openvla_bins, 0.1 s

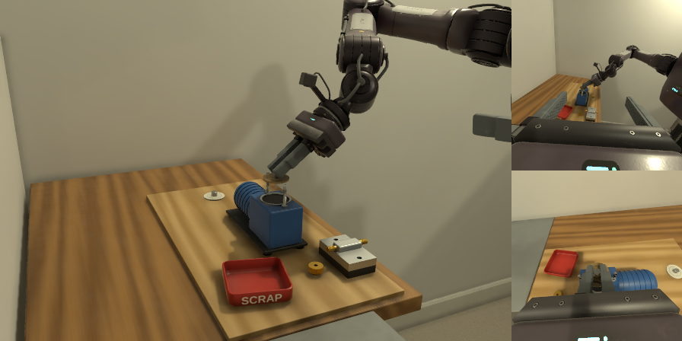R 40 -4 861, -72 69 -9, -40 -31 86, 12. L 274 -55 473, -41 -20 89, 91 -19 37, 110. Base. Camera 434, 1 -95 -33

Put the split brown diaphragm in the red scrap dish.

125 127 116 128 131 129 19 128 128 129 128 128 128 255 128 128 128
